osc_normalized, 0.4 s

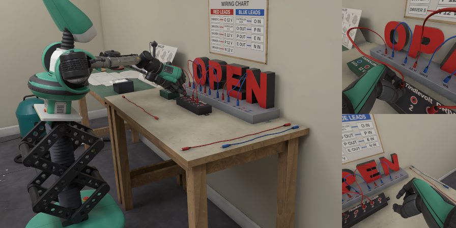R 488 -361 203, 51 49 -71, 69 -72 0, 6, tips 15 32 125, 16 61 125, 6 43 74, -10 40 66, -22 40 59. L 650 -100 63, 51 -45 -73, -66 -75 -1, 1, tips 18 -36 125, 17 -58 126, 7 -45 63, -10 -43 56, -22 -42 51. Base. Camera -259 -1800 578, 41 86 -31, 89 -45 -6

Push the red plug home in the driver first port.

[0.000, 0.000, 0.000, 0.000, 0.000, 0.000, 0.89, 0.000, 0.000, 0.000, 0.000, 0.000, 0.000, 0.000, 0.000, 0.000, 0.000, 0.000, 0.000, 0.000, 0.000, 0.000, -0.002, -0.003, -0.010, 0.000, 0.000, 0.000, 1.00, 0.000, 0.000, 0.000, 0.000, 0.000, 0.000, 0.000, 0.000, 0.000, 0.000, 0.000, 0.000, 0.000, 0.000, 0.000, 0.000, 0.000, 0.000]
